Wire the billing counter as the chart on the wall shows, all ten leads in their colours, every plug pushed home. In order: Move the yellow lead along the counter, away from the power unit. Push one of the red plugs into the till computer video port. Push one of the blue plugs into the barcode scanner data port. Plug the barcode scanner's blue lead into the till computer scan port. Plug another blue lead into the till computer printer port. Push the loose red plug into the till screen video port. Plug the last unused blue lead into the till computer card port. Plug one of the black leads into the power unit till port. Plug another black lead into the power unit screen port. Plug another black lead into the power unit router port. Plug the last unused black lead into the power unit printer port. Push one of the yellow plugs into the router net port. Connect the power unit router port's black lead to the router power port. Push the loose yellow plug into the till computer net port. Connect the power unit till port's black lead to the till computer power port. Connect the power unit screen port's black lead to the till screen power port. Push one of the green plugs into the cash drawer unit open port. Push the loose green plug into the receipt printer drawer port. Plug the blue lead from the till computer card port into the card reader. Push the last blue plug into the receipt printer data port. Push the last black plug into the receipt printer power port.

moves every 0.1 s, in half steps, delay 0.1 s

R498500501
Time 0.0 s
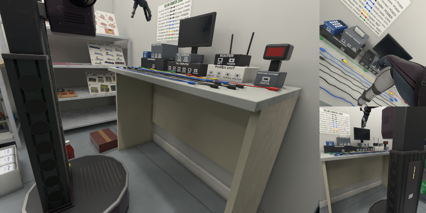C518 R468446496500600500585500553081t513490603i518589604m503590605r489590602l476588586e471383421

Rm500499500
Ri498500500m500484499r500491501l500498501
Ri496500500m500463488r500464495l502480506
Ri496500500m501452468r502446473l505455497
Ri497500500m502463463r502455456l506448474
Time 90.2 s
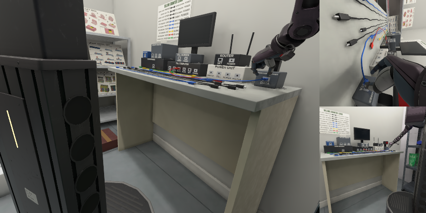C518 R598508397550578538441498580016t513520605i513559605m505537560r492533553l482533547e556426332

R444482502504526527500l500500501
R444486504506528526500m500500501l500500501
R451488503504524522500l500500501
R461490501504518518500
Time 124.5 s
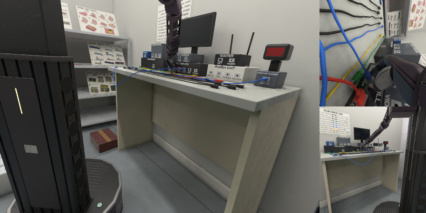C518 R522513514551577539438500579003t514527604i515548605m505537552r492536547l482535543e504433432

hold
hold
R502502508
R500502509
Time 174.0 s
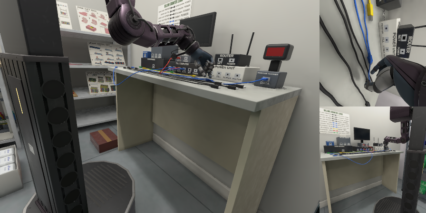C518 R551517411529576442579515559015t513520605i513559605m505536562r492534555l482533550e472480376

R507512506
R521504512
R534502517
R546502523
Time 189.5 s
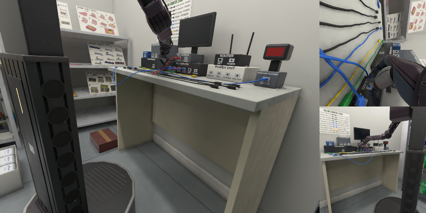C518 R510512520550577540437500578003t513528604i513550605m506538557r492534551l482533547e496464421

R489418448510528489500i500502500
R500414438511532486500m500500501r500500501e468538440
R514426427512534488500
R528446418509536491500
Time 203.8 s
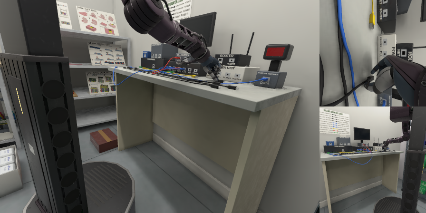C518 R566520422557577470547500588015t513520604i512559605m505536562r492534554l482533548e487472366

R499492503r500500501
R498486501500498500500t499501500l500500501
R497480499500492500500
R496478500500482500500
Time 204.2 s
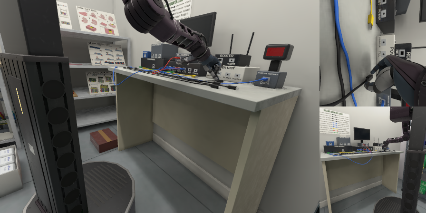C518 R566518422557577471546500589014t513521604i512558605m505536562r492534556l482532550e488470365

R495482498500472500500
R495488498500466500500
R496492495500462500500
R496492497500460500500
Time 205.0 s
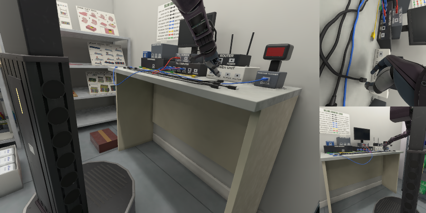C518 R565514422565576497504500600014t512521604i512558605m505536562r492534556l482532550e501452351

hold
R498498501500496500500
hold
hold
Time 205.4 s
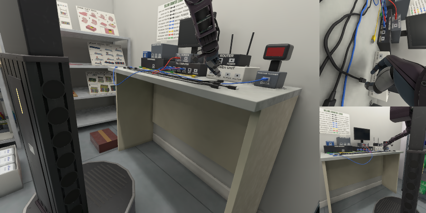C518 R565514422565576502497500600014t512521604i512558605m505536562r492534556l482532550e505447350

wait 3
R498498501500494500500t500501500i500498500
R500500500500488500500t501507499i501492499m500500499r500500498l500501499
R503500501500478500500t500502500i500497500m500500501r500500499l500501500
R506500499500470500500t501509498i501491498m500500499r500500498l500500499
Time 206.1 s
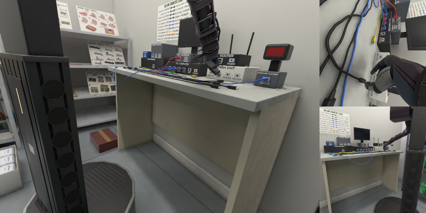C518 R565514422564576505492500600009t513524604i513554605m505536561r492534555l482533550e509442351

R509498496500466500500t500498501i500503501m500501501r500500501l500500501
R511498490500464500500t500497501
R510498489498464501500i499505501
R506498489499466503500
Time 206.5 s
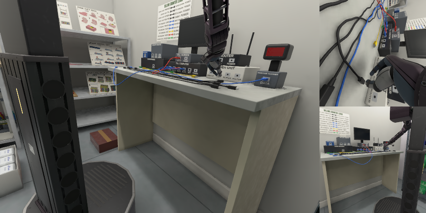C518 R567514422562576520469500595009t513524604i513555606m505537562r492534555l482533550e519430358

R500500491499474503500
R497502495498482501500
R497502499498490501500
hold
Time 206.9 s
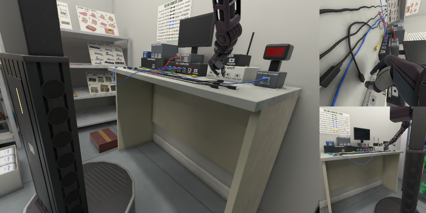C518 R568514420557577529454500589011t513523605i513556605m505537562r492534556l482533550e521429360

hold
R498500501
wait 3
R499506503
R499516503499504498500
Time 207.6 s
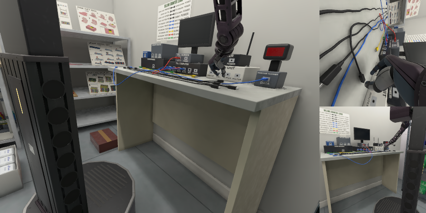C518 R568514421557577530454500589011t513523605i513556605m505537562r492534556l482533550e521429361

R500526504499506498500
R502530504499506498500
R502524504500504500500
R502516504
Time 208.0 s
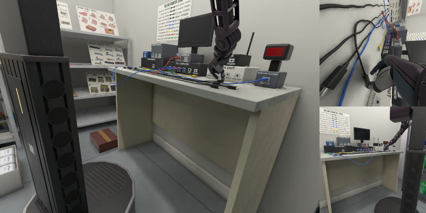C518 R568519421558577528456501590011t513523605i513556605m505537562r492534556l482533550e521433362

hold
hold
hold
hold
hold
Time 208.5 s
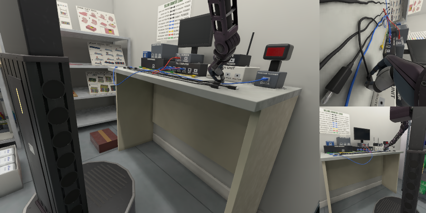C518 R569521421558577527457500590011t513523605i513556605m505537562r492534556l482533550e520435364

Rt500506500i501495500
hold
Ri500495500
Rt500505500i500495500
Rt500505500i500495500
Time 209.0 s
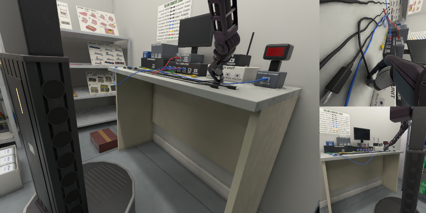C518 R569521421558577527457500590003t513528605i513551606m505537562r492534556l482533550e520435364

Rt500501500i500498500
Rt501507497i502492497m500500499r500500499l500500499
Rt501514494i502486494m500500497r500500497l501500498
Rt502516494i503485494
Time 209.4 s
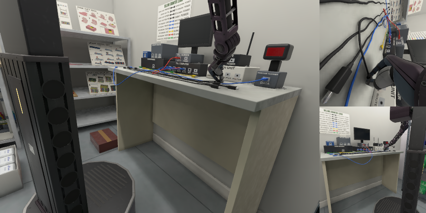C518 R569521421558577527457500590002t513529605i513549606m505537562r492534555l482533550e520435364

Rt501512496i502489496m500500497l501500498
R498496501t501507498i501494498m500500497r500500498l501500498
R498488501t501508497i500493497r500500498
R495472509500496500500t501508498i500493498m500500497r500500498l500500498
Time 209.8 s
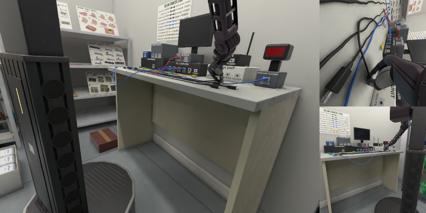C518 R569520421558577527457500590001t513529604i514549605m505537558r492534552l483533547e520435363

R490454522500490500500r500500498l500500498
R484452545500482500500m500500498r500500498
R479462569500474500500t501507498m500500498r500501498l500500498
R486482579500474500500
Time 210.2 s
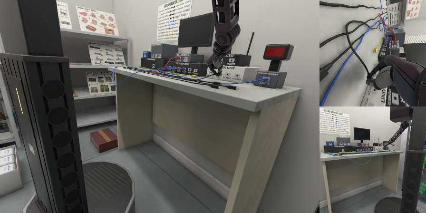C518 R566512429555577534447500585002t513529604i513550606m505537555r492534549l482533545e523429364

R502500570500480500500
R514510549m500500499r499501499l500501499
R514512529500496500500
R509508514
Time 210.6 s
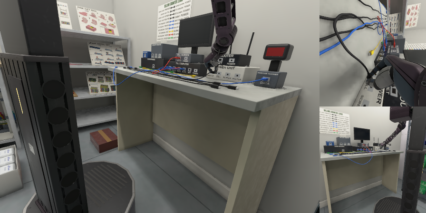C518 R567513440551577538440500580002t513529604i513549606m505538554r492535548l482534544e524432371

R504504505r500501499l500501500
hold
hold
hold
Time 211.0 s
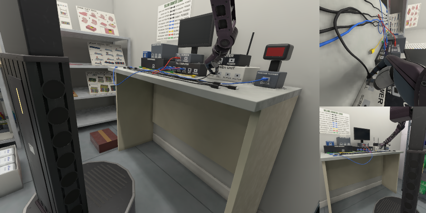C518 R569514441551577538440500580002t513529604i513549606m505538554r492536548l482535543e524434374

hold
hold
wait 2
R502498504
R505498506500498500500
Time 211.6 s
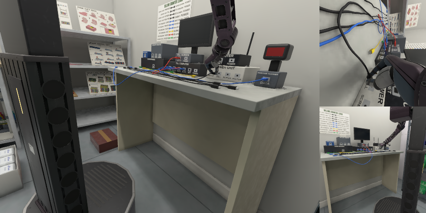C518 R569514441551577538440500580002t513529604i513549606m505538554r492536548l482535543e524434374

R507498510
R508498507
R508498507
R508500507
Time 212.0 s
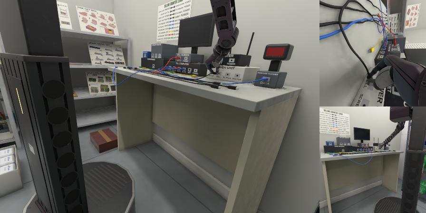C518 R570514442551577539439500579002t513529604i513549606m505538554r492536548l482535543e525435377

R506498508
R506498508
R505498506t500509497i502491497m500500499
Rt500511496i502489496l500500499
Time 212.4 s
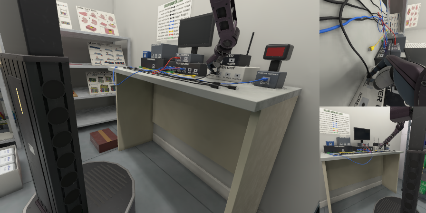C518 R571514443551577539439500579002t514529604i513549606m505538554r492536548l482535543e525436379

R504500505t499512496i502487495
Rt499514495i502486494
Rt499516494i502484493
Ri503484493
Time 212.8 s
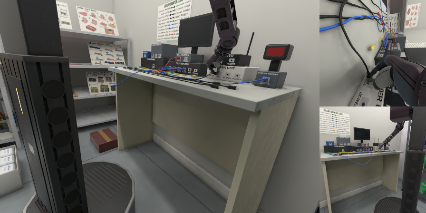C518 R572514443551577539439500579001t515530604i513549605m505538553r492536547l482535543e525436379

hold
hold
R506498504t500521491i504480491
R509498505i504479490
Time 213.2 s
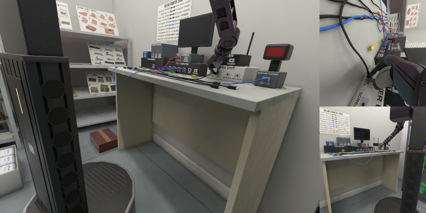C518 R572514443551577539439500579001t515530604i513549605m505538553r492536547l482535543e525436379

R511498506t499522491
R512500507
R515500508
R516500510499502498500
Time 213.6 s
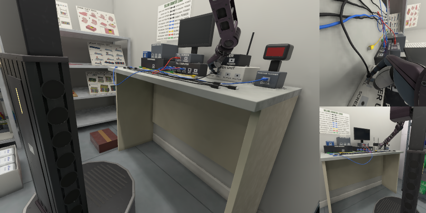C518 R573514443550577539439500579000t515530604i513549605m505538553r492536547l482535543e525437381

hold
hold
R510500507
hold
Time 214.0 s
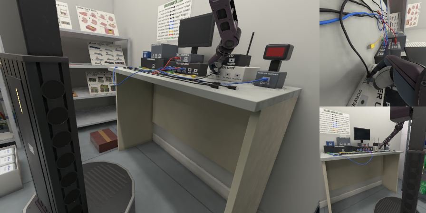C518 R573514444551577539439501579000t515530604i513549605m505538553r492536547l482535543e525437382

hold
Rt499511496i502488496
Rt500499500i500499500
Rt500498500i500502500
Rt499496500i499504500
Rt500496500i500504499
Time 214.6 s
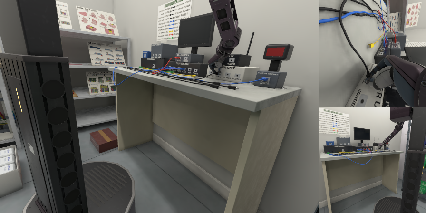C518 R574514444551577539439501579003t515529604i513551606m505538553r492536547l482535543e525437382

Rt500496500
Rt500497500i500501500m500500501r500500501l500500501
Rt499498500i500501500m500500503l500499503
R492492497t498499500r500498505l501498503
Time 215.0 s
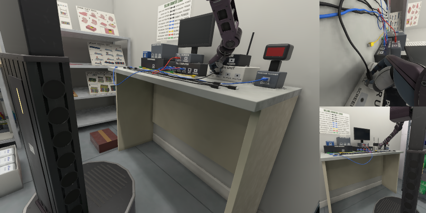C518 R575514445551577538439501580009t515525604i513555605m505538553r492536547l481535543e525437382

R483482492t498499500m500499506r500499503l500499503
R479472488m500500504l500500502
R479466488m500501503r500500502l500500501
R486470493500502500500m500500502l501500501
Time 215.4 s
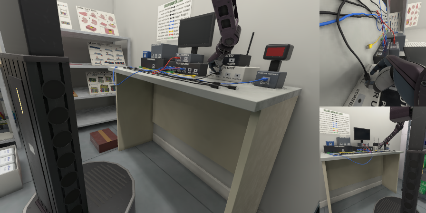C518 R572510443552577538440501580010t513523604i513555605m505537559r492535551l481533547e526432376

R492482497m500500502l501500501
Rm500500502r500500502l500500501
Rm500500502l500500501
Rr500500502l500500501
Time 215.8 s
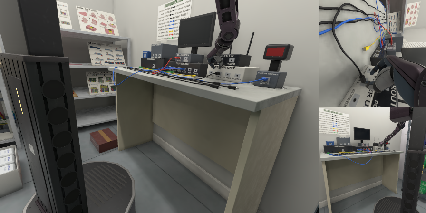C518 R571507442552577538440501580010t513523604i513555605m505537561r492534553l482533547e526430374

Rl500500501
Rl500500501
Rr500499501l500500501
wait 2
R494498496500506500500
R491498491500512500500l501499501
R487496482502524499500
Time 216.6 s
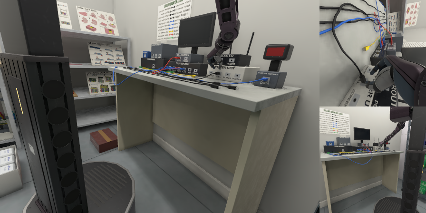C518 R571507442553577537442501582010t513523604i513555605m505537562r492533556l482533549e526429372

R485496476502532499500
R480496472500538500500
R479496470500540500500
R478498471500540500500
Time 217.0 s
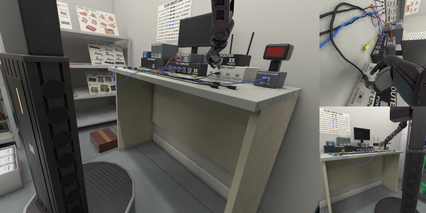C518 R568507437559577525461500592010t513523604i513555605m505537562r492533556l482532550e523428364

R479498470500538500500
R483498468500540500500
R487498467500540500500
R487498468500540500500
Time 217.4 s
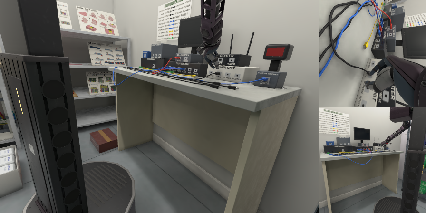C518 R565507431563577510483500599010t513523604i513555605m505537562r492533556l482532550e518432356

R490498469499540498500e463536473
R487498468499540498500e465536477
R487500467499542498500e467532480
R487498468502540499500
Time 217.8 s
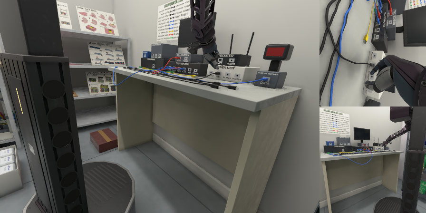C518 R563507423563577491514501599010t513523604i513555605m505537562r492533556l482532550e510439350

R488500470502540499500
R488502470500540500500
R489506472499540498500
R487512473499540498500
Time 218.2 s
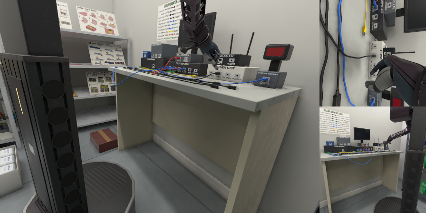C518 R561507417559577477537500593010t513523604i513555605m505537562r492533556l482532550e506444348

R488516475498540501500
R489518476498540501500
R491518476499540498500
R491520476499540498500
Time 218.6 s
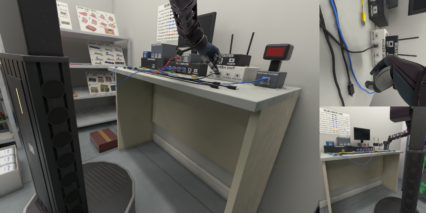C518 R559509411551577461561500580010t513523604i513555605m505537562r492533556l482532550e500452350

R491518476500538500500
R492514482500530500500
R492510488500520500500
R496506495
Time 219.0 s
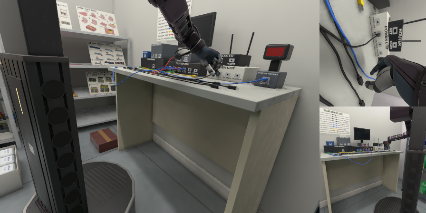C518 R557513405540577450579500562010t513523604i513555605m505537562r492533556l482532550e495459353

R499502498499504498500
hold
hold
hold
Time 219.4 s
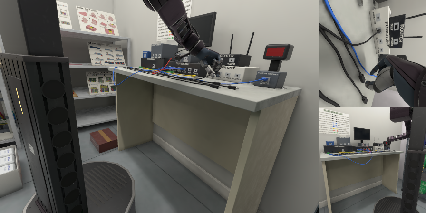C518 R557514404538577448581499558010t513523604i513555605m505537562r492533556l482532550e494460354

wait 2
R498506501498500501500
R500516500
R504526498
R505532496
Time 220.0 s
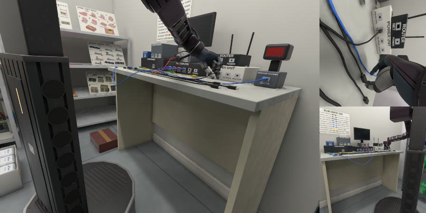C518 R557516404537576447581500558010t513523604i513555605m505537562r492533556l482532550e494461355

R503526496
R501516497501500502500
hold
R498502501
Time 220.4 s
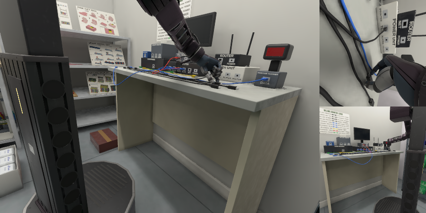C518 R557521403537577448581501558010t513523604i513555605m505537562r492533556l482532550e493462356

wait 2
Rt500501500i500501500
Rt500506499i500496499m500500499r500501499l500501499
Ri500495499m500500497r500500497l500500498
hold
Rt500496501i500503501m500500502r500500501l500500501
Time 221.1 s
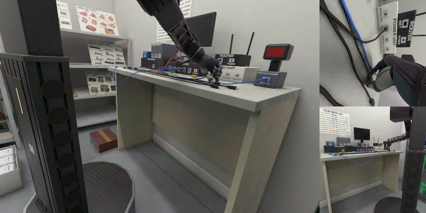C518 R557521403537577448581501558004t513528604i513552604m505537560r492534554l482533549e493463356

Rt500501501i500503501
Rt500502500i500498500m500500502r500500501l500500501
Rt501511497i501490497m500500498r500500498l500500498
Rt501509497l501500498
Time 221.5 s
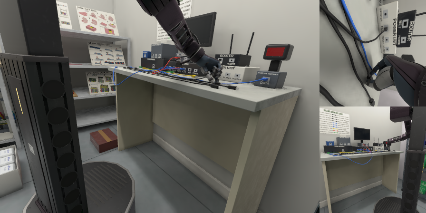C518 R557521403537577448581501558002t513529604i513551604m505537562r492534555l482533549e493463356

Rt501508497i501492498m500500497r500500497l501500498
Rm500500497l501500498
Rr500500498
R498492501t500508497i501491497m500500497r500500498l500500498
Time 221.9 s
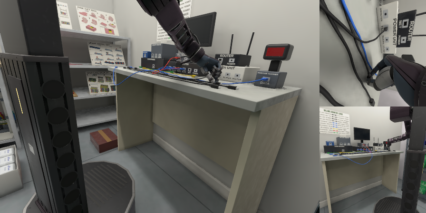C518 R557521403537577448581501558001t513530603i513550605m506537558r492534552l483533547e493463356

R498484501t501509497r500500498l500500498
R502472504499494498500m500500497r500500498
R503464507499486498500i502490497r500500498l500501498
R505464511499476498500t501510497m500500498r500501498e523462474
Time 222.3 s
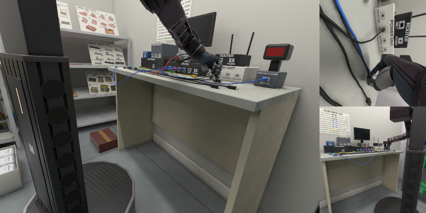C518 R558517404538577448580500560001t513530603i513550604m506537555r492533550l482533545e494461355

R507466514501466497500m500501498e525454468
R508468516501462497500t501511497i502489496l500501499e525452468
R508468518501460497500t501512496r499501499e526450470
R508470518500460496500t501513496i501487495e526448475
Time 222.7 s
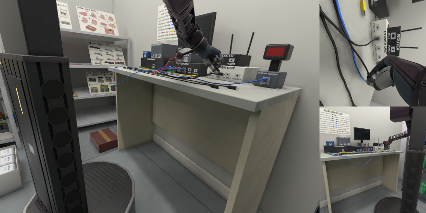C518 R560511407550576459565499576001t513530604i514550605m506538553r492534548l482534543e498453349

R508470518500460496500l500501499
R508468516501460497500r500501499
R508468516501462497500t502514495i503486495
R508470516501462497500
